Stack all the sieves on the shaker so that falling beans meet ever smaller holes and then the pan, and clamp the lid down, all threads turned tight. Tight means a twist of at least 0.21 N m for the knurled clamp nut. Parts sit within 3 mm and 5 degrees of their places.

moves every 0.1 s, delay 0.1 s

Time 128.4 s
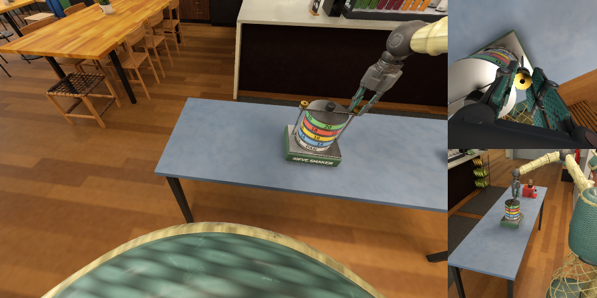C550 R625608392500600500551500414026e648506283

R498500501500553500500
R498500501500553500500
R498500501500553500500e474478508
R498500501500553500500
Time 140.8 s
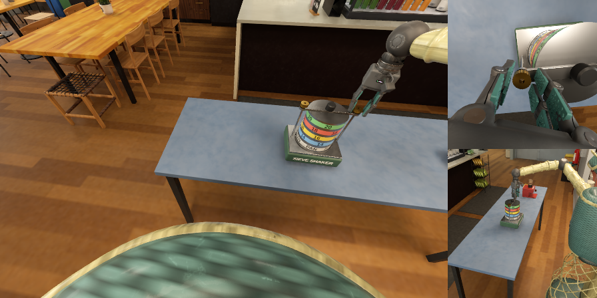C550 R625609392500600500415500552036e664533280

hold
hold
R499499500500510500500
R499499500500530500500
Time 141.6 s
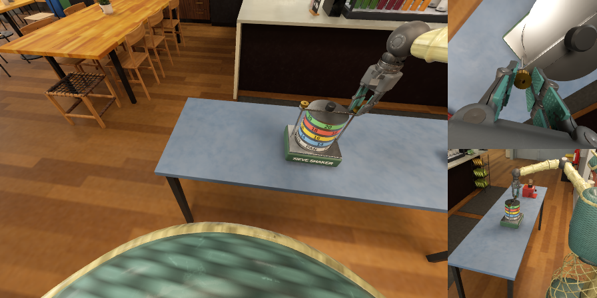C550 R625609392500600500466500594025e663530280

R499499500499553500500
R498499500499553500500
R498499500500553500500
R498499501500552500500
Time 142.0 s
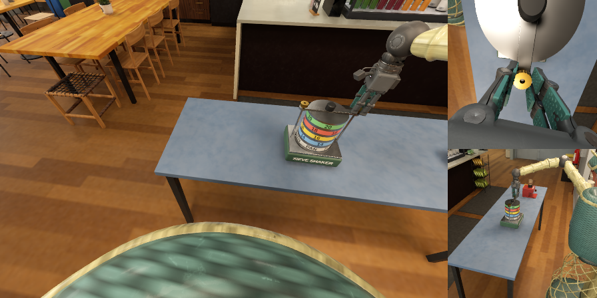C550 R625609392500600500544500590025e660525280

R498500501500552500500
R498500501500553501500
R498500501500553501500
R498500501500553500500e489483503
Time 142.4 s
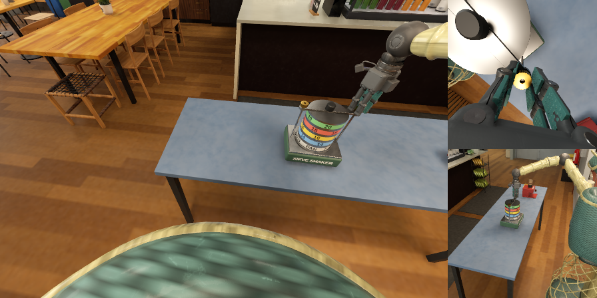C550 R625609392500600500595500531025e657520281

R498500501500553500500
R498500501500553501500
R498500501500553501500
R498500501500554501500
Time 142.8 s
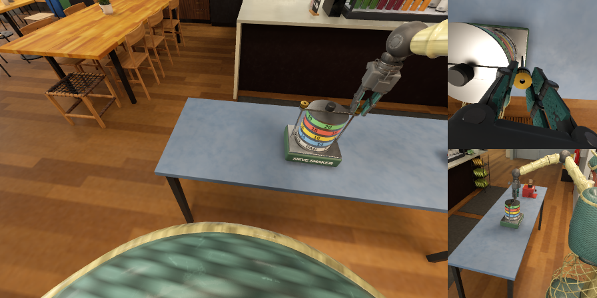C550 R625609392500600500588500453025e653512282

R498500501500553500500e483480505
R498500501500553500500
R498500501500553500500
R498500501500554500500
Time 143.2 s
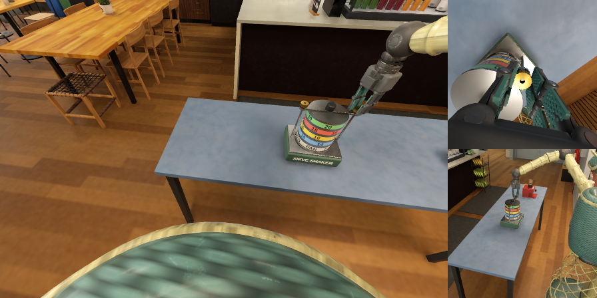C550 R625609392500600500528500404025e646504284

R498500501500554500500e476478507
R498500501500554500500
R498500501500553500500
R498500501500553500500
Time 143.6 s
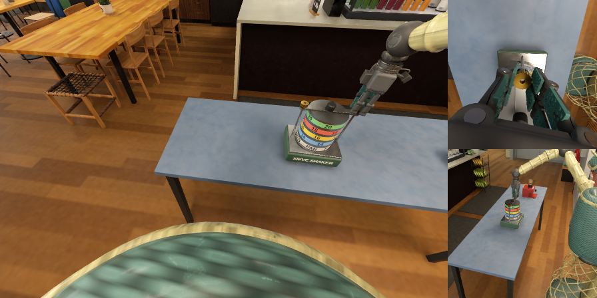C550 R625609392500600500451500413025e636495287

R498500501500547500500
R498500501500527500500
hold
hold
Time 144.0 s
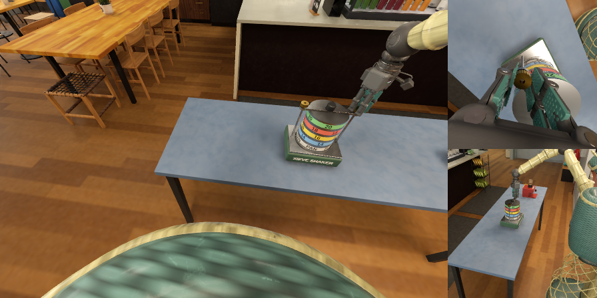C550 R625609392500600500413500450025e627489289

R498500501500523500500e482490507
R498500501500541500500
R497500501500530500500
R498500501500513500500
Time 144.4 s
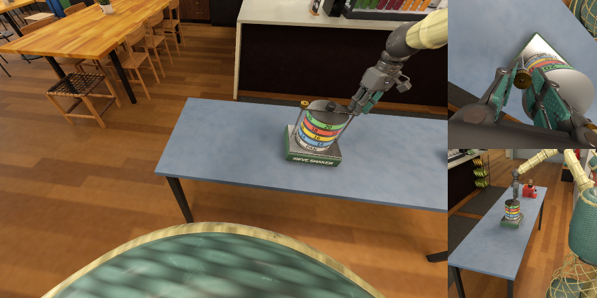C550 R626609392500600500402500481027e621485292

hold
hold
R498500500500502500517
hold
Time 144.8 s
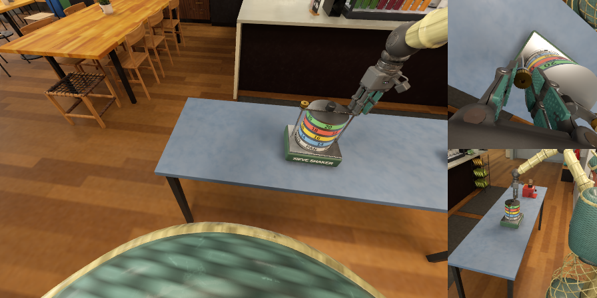C550 R625609392500600500401500487028e619484292

hold
hold
R499497500
R499488500500499500500
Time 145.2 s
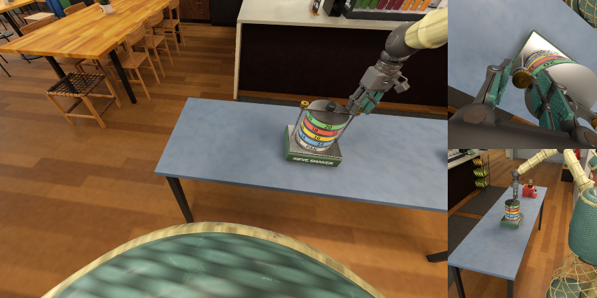C550 R625609392500600500401500488044e619484293

R498479500500496500500
R495479501500485500500
R492484501500473500500
R490488502500464500500
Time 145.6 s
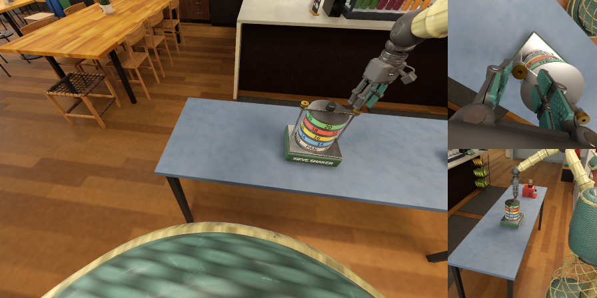C550 R624602392500600500402500478044e620483290

R488490503500458500500
R486491502500457500500
R485492502500457500500
R485494503500456500500
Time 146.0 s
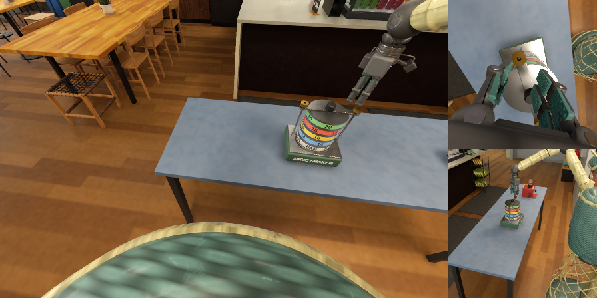C550 R619597393500600500432500427044e627486286

R486495503500456500500
R486496503500457500500
R485497502500457501500
R484498502500457501500
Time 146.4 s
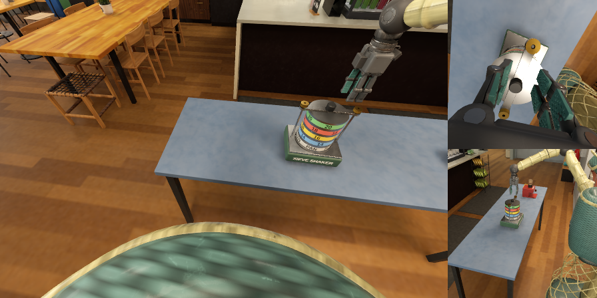C550 R612595395500600500500500400044e634492285

R484498503500457500500
R484500503500457500500
R484500502500457500500
R485500502501457500500
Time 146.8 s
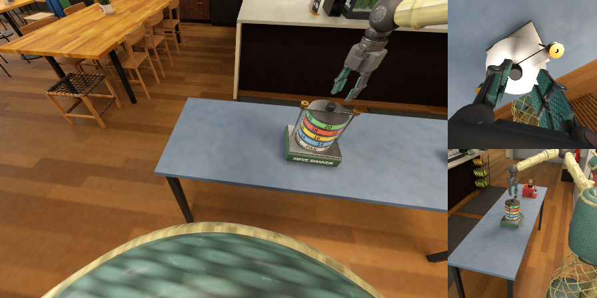C550 R605594396500600500561499421044e639499287

R485500503501456500500
R485501502500457501500
R484501503500457500500
R485501503500457500500
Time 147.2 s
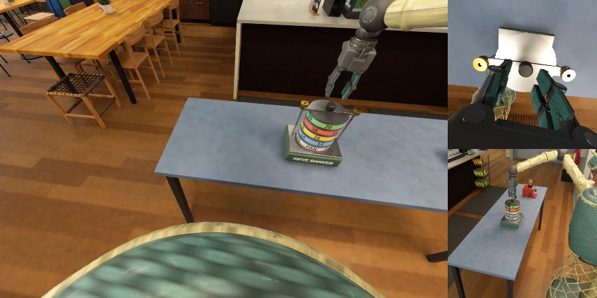C550 R599594397500600500597500475044e643505289

R485501502500456500500
R485501502500456500500
R485502502500457500500
R484503503500457500500
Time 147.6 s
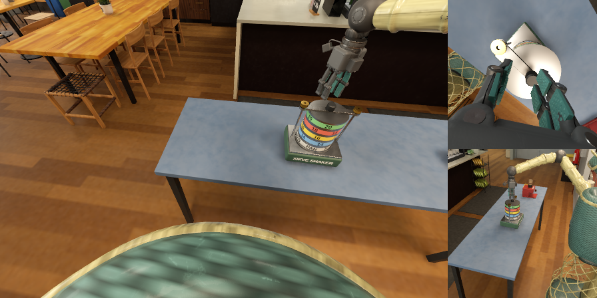C550 R593595398500600500594500533044e644511293

R484503502500457500500
R484503502500457500500
R483505502500457500500
R482506503500457501500
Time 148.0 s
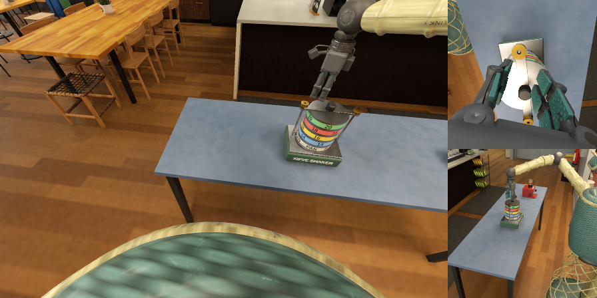C550 R585596399501600500547500588044e645516297

R482508503500459501500
R483509502500467500500
R485510501500477500500
R491506501500488500500
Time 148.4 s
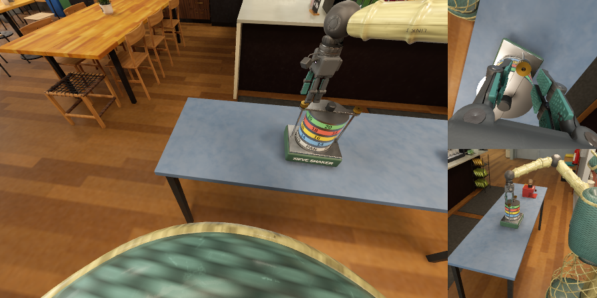C550 R579600400500600500498500600044e644521302

hold
hold
hold
hold
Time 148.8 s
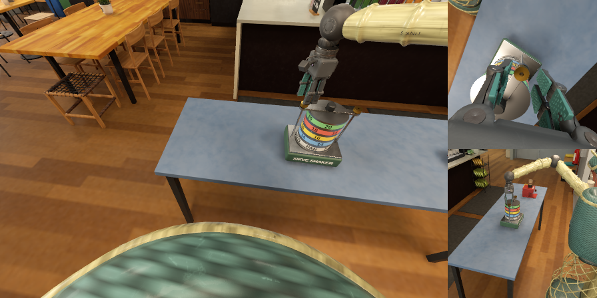C550 R577601401500600500488500599044e643522303

hold
R499507499
R500514499500500500496
R500517499
R500514500
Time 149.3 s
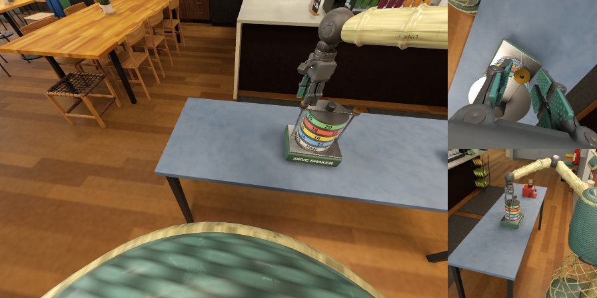C550 R577604400500600500488500599040e644523304

R499508500
hold
hold
R500499500501500500460
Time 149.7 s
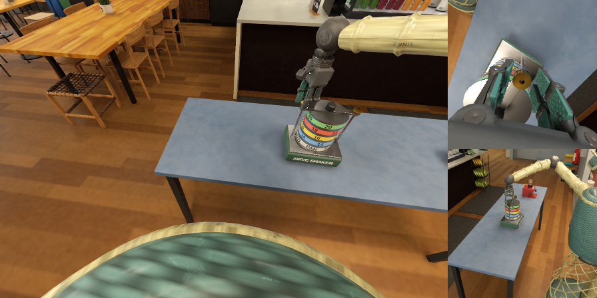C550 R577608400500600500488500599040e644525305

hold
R500500499500500500500
hold
hold
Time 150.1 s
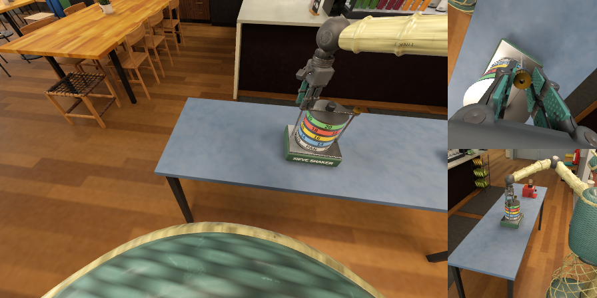C550 R577608400500600500488500599027e644525304

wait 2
R499500500500521500500
R499500500500543500500
R499500500499551500500
R499500500499551500500
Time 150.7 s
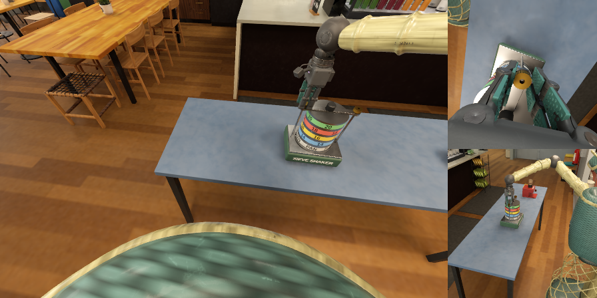C550 R577608400500600500509500600027e643522304

R499500500499551500500
R499500499499551500500
R499500499499551500500
R499500499499551500500
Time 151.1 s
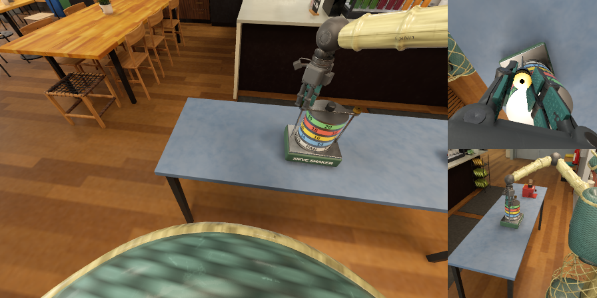C550 R577608400500600500582500558027e639515304

R499500499500551501500
R499500499500552501500e484479499
R498500499499552500500
R498500499499552500500
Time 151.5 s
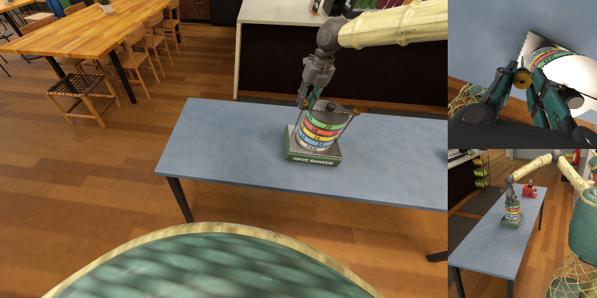C550 R577608400500600501599500485027e633507303

R498500500499552500500
R498500499500551500500
R498500500500551500500
R498500500499552500500
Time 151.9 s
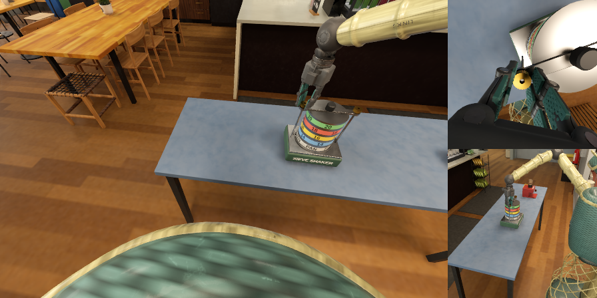C550 R577608400500600500561500421027e625499303

R497500500499552500500
R497500500500548500500
R498500500501530500500
R498500500500511500500
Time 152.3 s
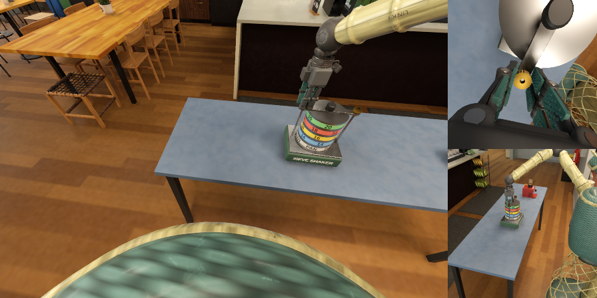C550 R577608400500600500490500400026e615490304

hold
hold
R498500500500522500500
R498500500500540500500
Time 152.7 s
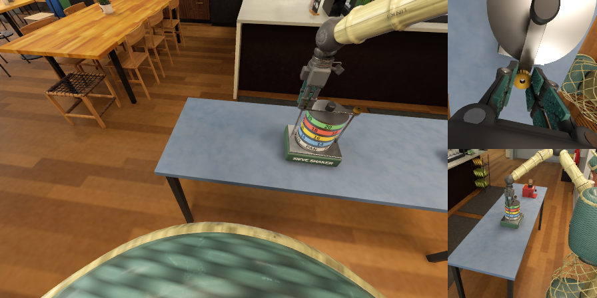C550 R577608400500600500481500402025e613489304

R498500500500530500500e478488502
R498499500500513500500
hold
hold
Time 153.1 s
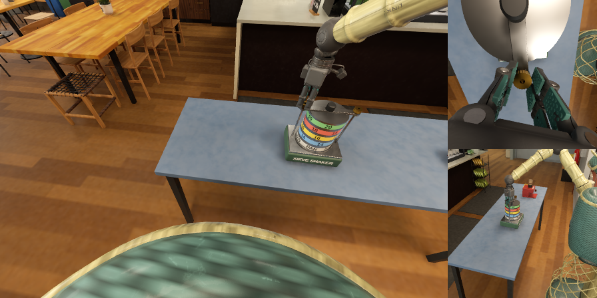C550 R577608400500600500448500415027e606485304

R498499500500503501517
hold
R498499501500501500500
hold
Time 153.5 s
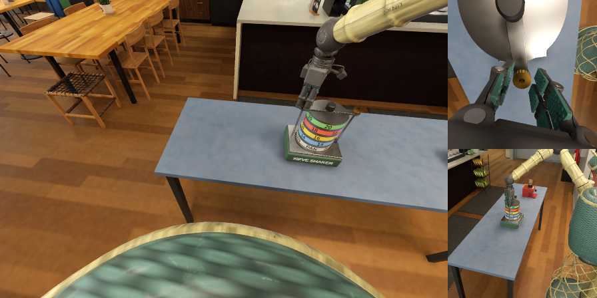C550 R577608400500600500445500417045e606485304

R499494500
R500483499
R500471497500500500504
R499464493
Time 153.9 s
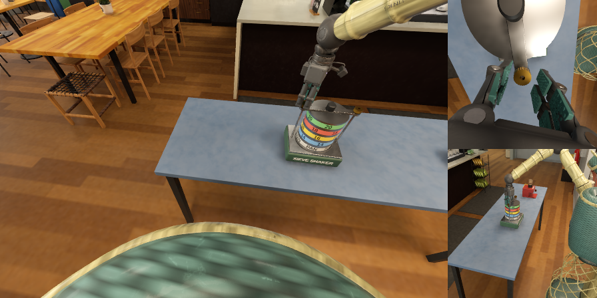C550 R577605400500600500444500417044e605483302

R497464487500500500510
R496470479
R496477470500500500504
R495485463
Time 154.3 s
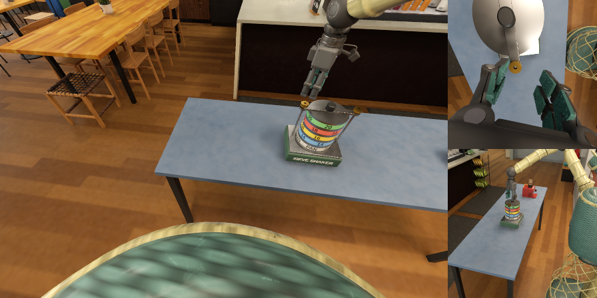C550 R576590395500600501444500417054e606476293

R495491464
R496496471
R497499482
R498500493
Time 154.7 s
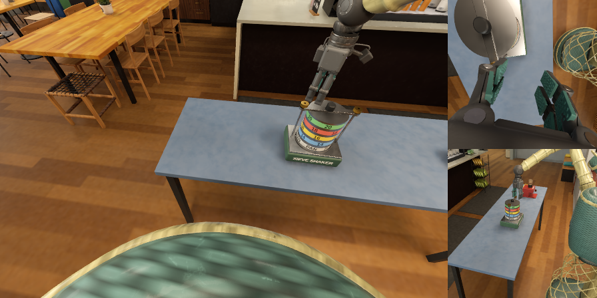C550 R574586380500600501444501417059e608470281

R499500499
hold
hold
hold
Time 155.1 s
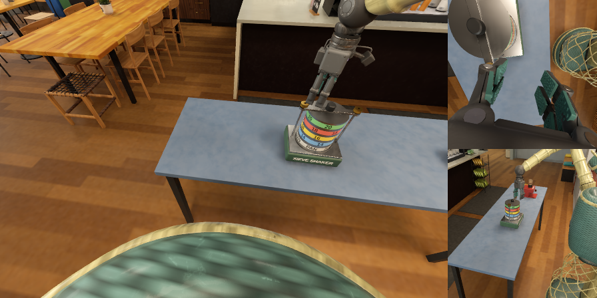C550 R574586378500600501444500417059e608469279

hold
hold
hold
hold
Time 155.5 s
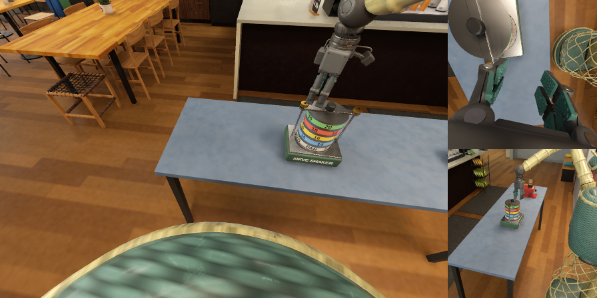C550 R574586378500600500444500417059e608469279

hold
hold
hold
hold
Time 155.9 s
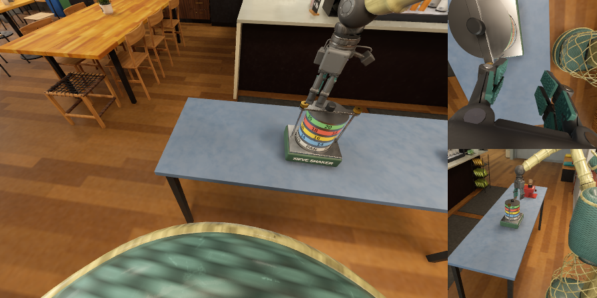C550 R574586378500600500444500417059e608469279

done
